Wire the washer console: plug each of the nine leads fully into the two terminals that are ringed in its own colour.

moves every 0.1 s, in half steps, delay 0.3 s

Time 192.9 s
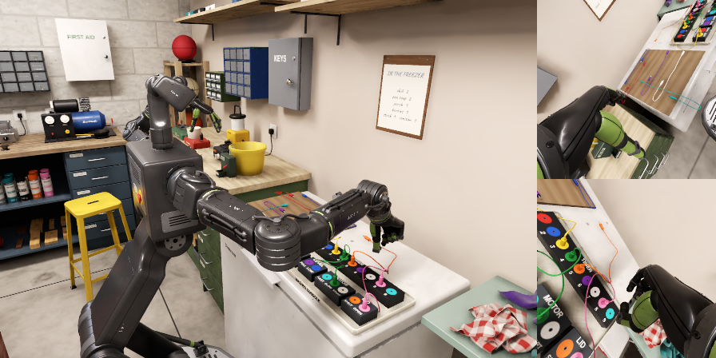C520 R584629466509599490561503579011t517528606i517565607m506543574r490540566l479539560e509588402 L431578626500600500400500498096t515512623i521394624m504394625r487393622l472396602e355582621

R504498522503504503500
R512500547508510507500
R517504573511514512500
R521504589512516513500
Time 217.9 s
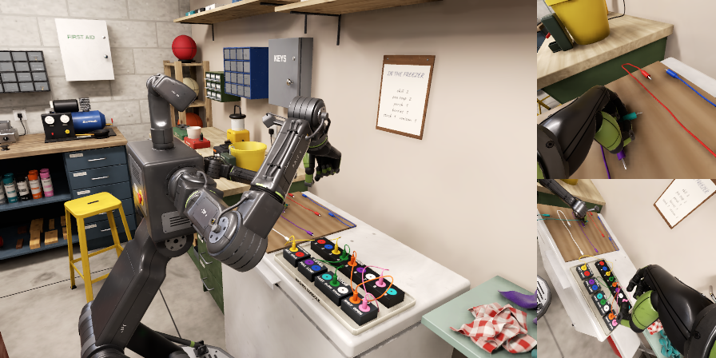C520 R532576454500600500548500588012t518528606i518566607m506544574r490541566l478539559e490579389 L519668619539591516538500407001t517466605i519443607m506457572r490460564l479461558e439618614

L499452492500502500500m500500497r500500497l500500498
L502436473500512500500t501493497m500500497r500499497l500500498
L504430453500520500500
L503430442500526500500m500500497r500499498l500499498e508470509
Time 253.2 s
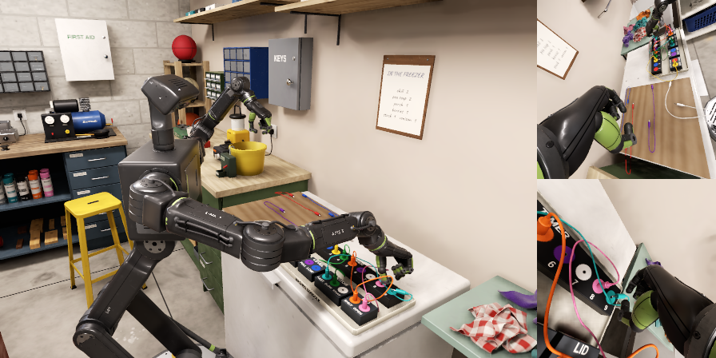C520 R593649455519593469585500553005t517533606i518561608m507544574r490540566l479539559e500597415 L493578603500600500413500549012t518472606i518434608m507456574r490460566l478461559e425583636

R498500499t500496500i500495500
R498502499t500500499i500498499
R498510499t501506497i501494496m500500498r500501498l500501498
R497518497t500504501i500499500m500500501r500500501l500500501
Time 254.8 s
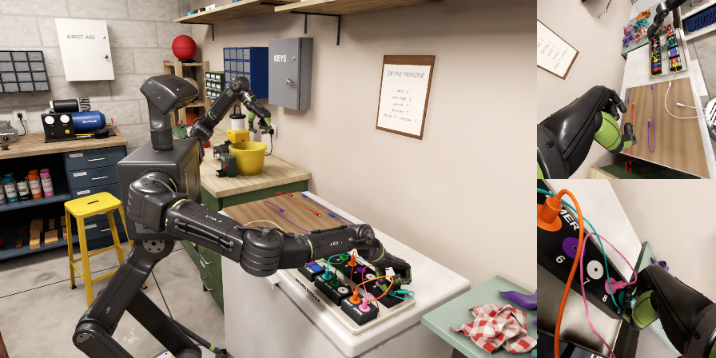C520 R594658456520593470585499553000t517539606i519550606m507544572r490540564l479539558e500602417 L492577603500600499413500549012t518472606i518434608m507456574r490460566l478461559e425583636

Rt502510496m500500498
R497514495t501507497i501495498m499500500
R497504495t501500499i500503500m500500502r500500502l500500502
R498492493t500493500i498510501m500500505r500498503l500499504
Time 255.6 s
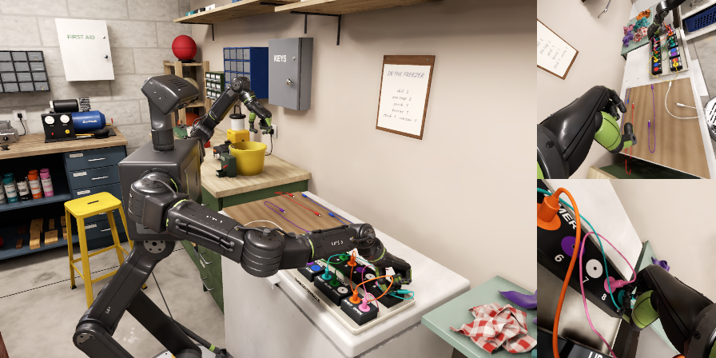C520 R593657455519593469585500553000t517537605i519556607m507544572r490540563l478540557e500602416 L493578603500600500413500549012t518472606i518434608m507456574r490460566l478461559e425583636

Rr500501501
R498498499
hold
hold
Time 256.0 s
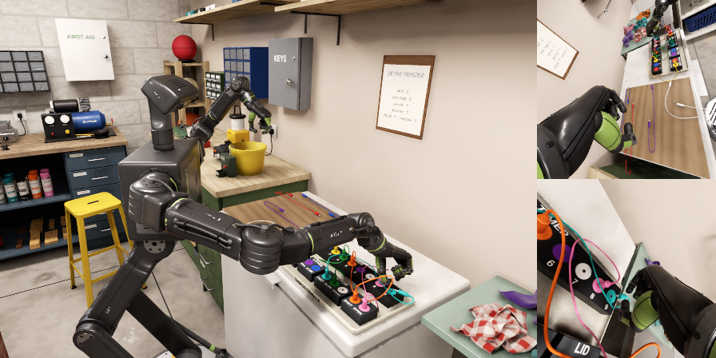C520 R593649455520593469585499553005t517533607i518562608m507544574r490539565l478539559e500598414 L492577603500600500413500549012t518472606i518434608m507456574r490460566l478461559e424583636

hold
hold
hold
hold
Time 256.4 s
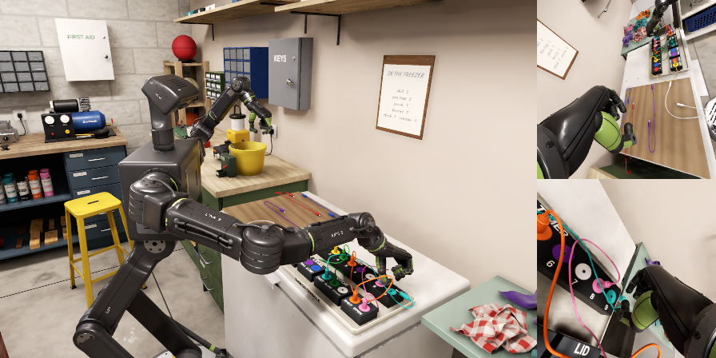C520 R593650455520593469585499553006t517532607i518562608m507544574r490541566l478539560e500598414 L493578603500600499413500549012t518472606i518434608m507456574r490460566l478461559e425583636

hold
hold
hold
hold
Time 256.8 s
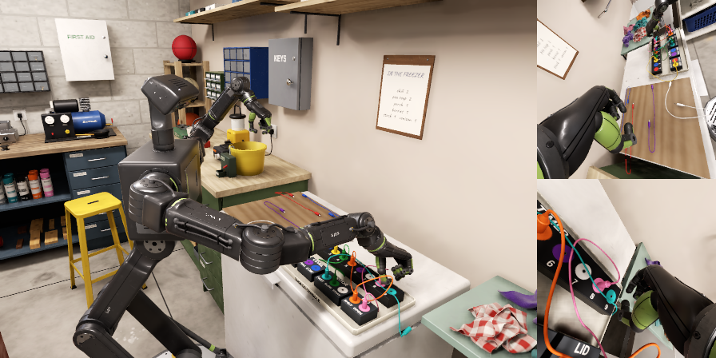C520 R593650455520593469585499553006t517532607i518562608m507544574r490541566l478539560e500598414 L493578603500600500413500549012t518472606i518434608m507456574r490460566l478461559e425583636

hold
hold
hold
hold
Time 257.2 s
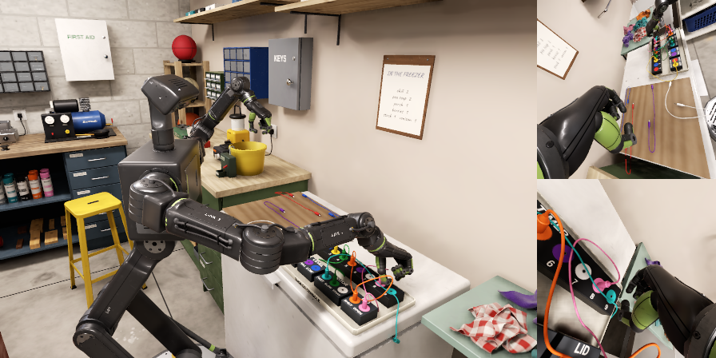C520 R593650455520593469585499553006t517532607i518562608m507544574r490541566l478539560e500598414 L493578603500600500413500549012t518472606i518434608m507456574r490460566l478461559e425583636

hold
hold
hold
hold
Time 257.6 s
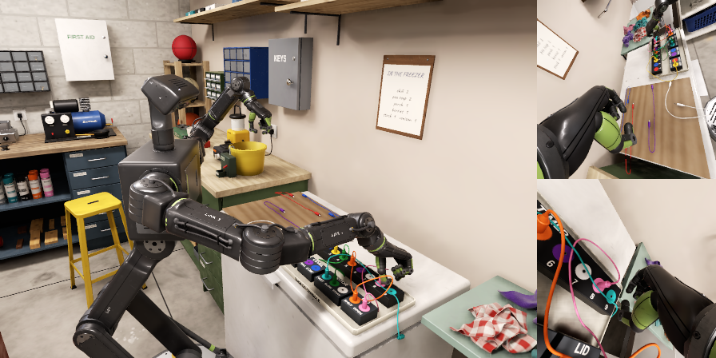C520 R593650455520593469585499553006t517532607i518562608m507544574r490541566l478539560e500598414 L493578603500600500413500549012t518472606i518434608m507456574r490460566l478461559e425583636

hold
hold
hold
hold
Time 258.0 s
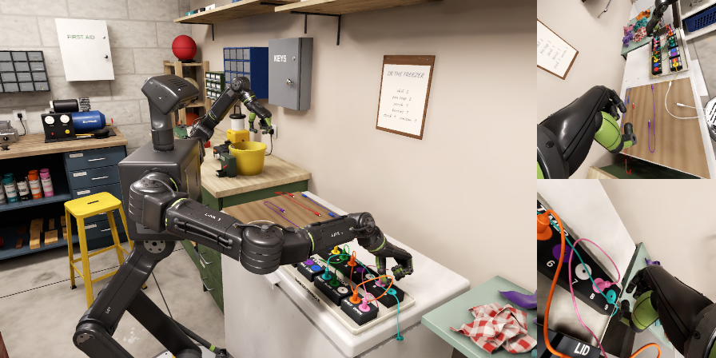C520 R593650455520593469585499553006t517532607i518562608m507544574r490541566l478539560e500598414 L493578603500600500413500549012t518472606i518434608m507456574r490460566l478461559e425583636

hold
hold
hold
R500484497503502500500t500496500i499504500
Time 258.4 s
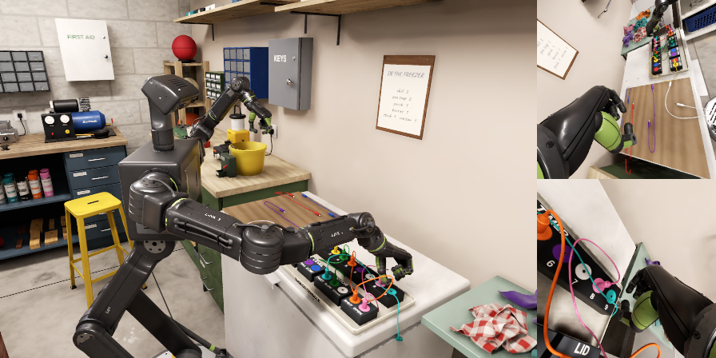C520 R593650455520593469585499553006t517532607i518562608m507544574r490541566l478539560e500598414 L493578603500600500413500549012t518472606i518434608m507456574r490460566l478461559e425583636

R500468497507506501500
R502462491515512505500i500503500
R506468487523518507500e503482500
R514480478527522505500e498492499
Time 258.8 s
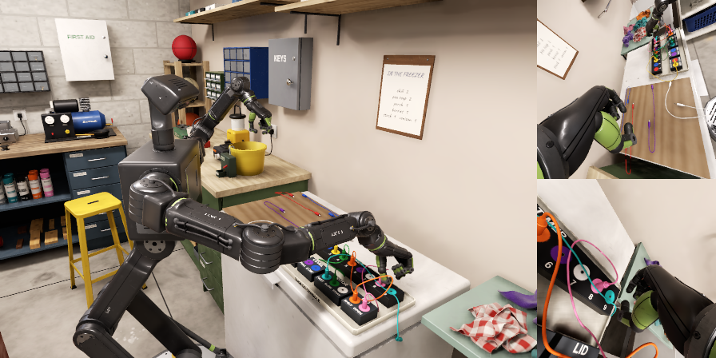C520 R593648455519594470586499552009t517530607i518564608m507544574r490541566l478539560e500598414 L493578603500600500413500549012t518472606i518434608m507456574r490460566l478461559e425583636

R519488472527522502500
R522496469528522501500
R520498467528522501500
R520496467528522498500
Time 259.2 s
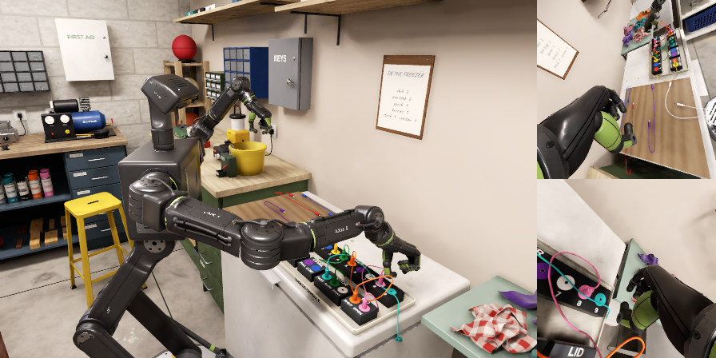C520 R595642452512598485592494539011t517528607i518566608m507544574r490541566l478539560e500595413 L493577603500600499413500549012t518472606i518434608m507456574r490460566l478461559e424583636

R519494469528520498500
R515496476523516498500
R510498482515512497500
R506498490508508499500
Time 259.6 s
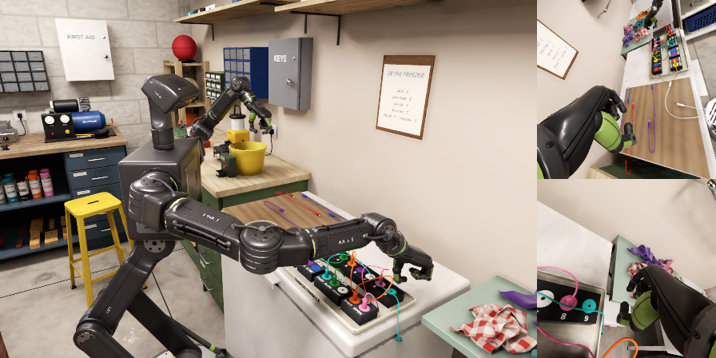C520 R600642447511599504597488521011t517528607i518566608m507544574r490541566l478539560e500597413 L493578603500600500413500549012t518472606i518434608m507456574r490460566l478461559e424582636

hold
R498496499501500498500
R497496497501500498500
hold
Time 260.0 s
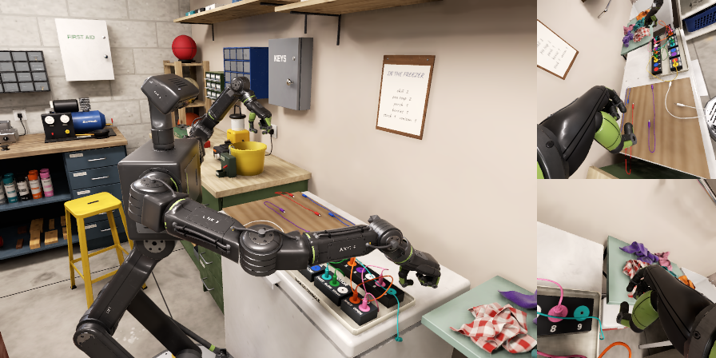C520 R603642444512598514598486512011t517528607i518566608m507544574r490541566l478539560e499599413 L493578603500600500413500549012t518472606i518434608m507456574r490460566l478461559e424582636

hold
R498480499
R498460499
R500446497505502504500
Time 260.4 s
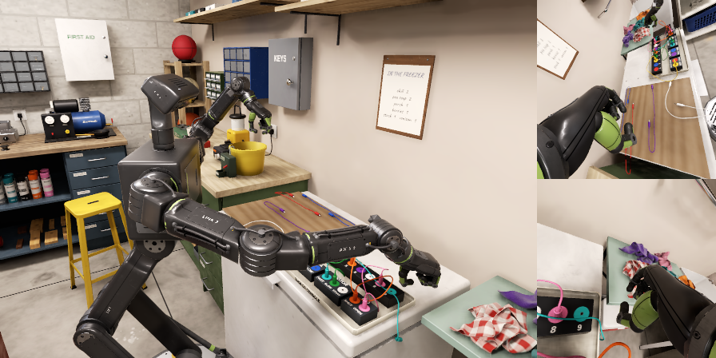C520 R603641444513598514598485512011t517528607i518566608m507544574r490541566l478539560e499599413 L493578603500600500413500549012t518472606i518434608m507456574r490460566l478461559e424582636

R498444496509504505500
R498456499509504505500
R497474497506502505500
R498488499
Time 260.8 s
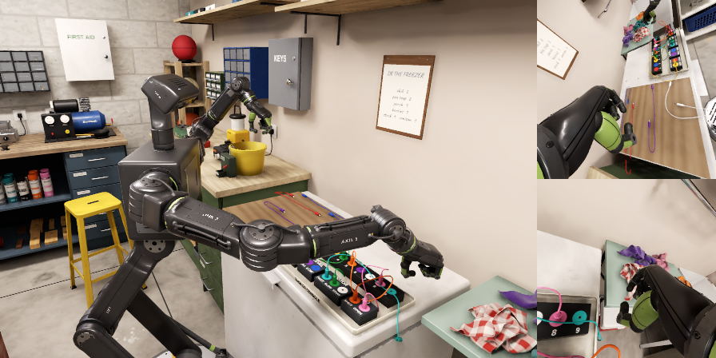C520 R603633444511598516599487510011t517528607i518566608m507544574r490541566l478539560e500596413 L493578603500600500413500549012t518472606i518434608m507456574r490460566l478461559e424582636

R498494499
hold
R497498497
hold
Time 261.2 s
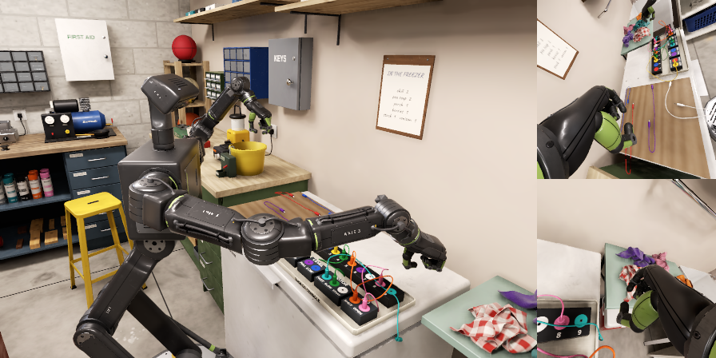C520 R603628444509598520599489509011t517528607i518566608m507544574r490541566l478539560e501593414 L493578603500600500413500549012t518472606i518434608m507456574r490460566l478461559e424582636

hold
hold
R498500496
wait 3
B500499503
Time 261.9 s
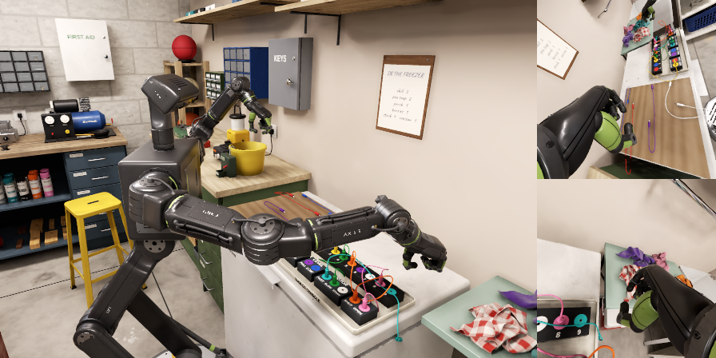C520 R603629443509598520599489509011t517528607i518566608m507544574r490541566l478539560e501593415 L493578603500600500413500549012t518472606i518434608m507456574r490460566l478461559e424582636

B501495513
B503490528
B504486542
B505482553
B506479562
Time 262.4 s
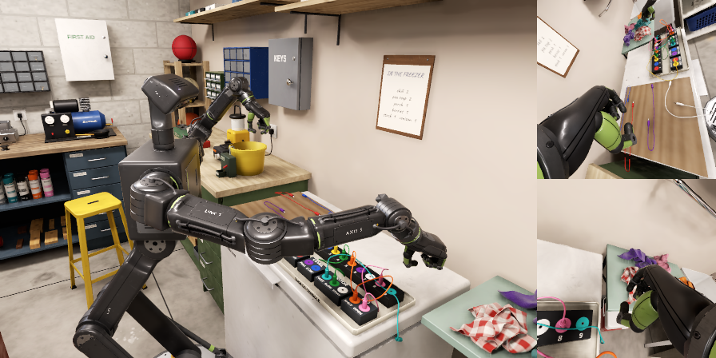C520 R605628447508598520599489512011t517528607i518566608m507544574r490541566l478539560e502593415 L490578604500600499412500547012t518472606i518434608m507456574r490460566l478461559e422582636

B507476569
B507475572
B507476572
B507477568
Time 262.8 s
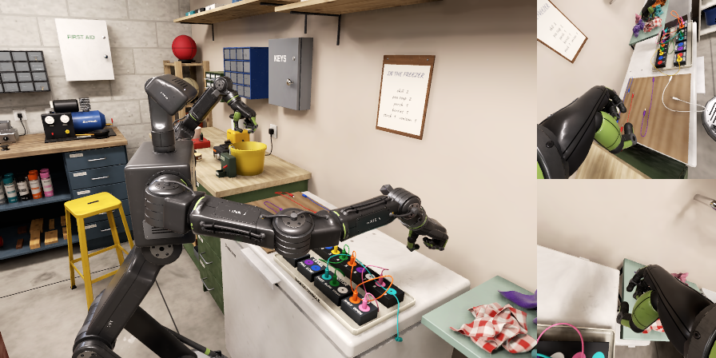C520 R614629471505598521595489528011t517528607i518566608m507544574r490541566l478539560e517593422 L475577606500600500405500531012t518472606i518434608m507456574r490460566l478461559e404582627

B506479562
B505482554
B504486543
B503490529
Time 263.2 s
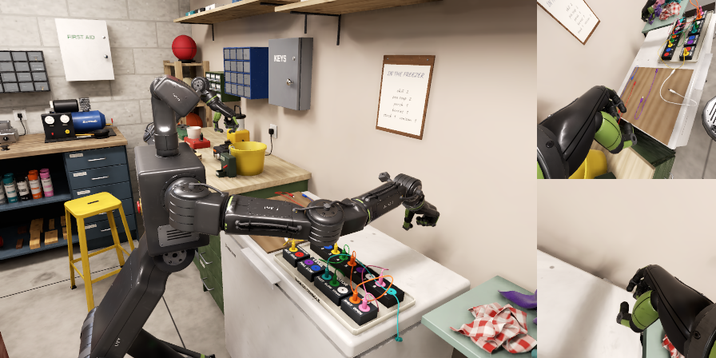C520 R620629503500598521587489548011t517528607i518566608m507544574r490541566l478539560e536593435 L455577605500600500401500510012t518472606i518434608m507456574r490460566l478461559e381582611

B501495515
hold
hold
hold
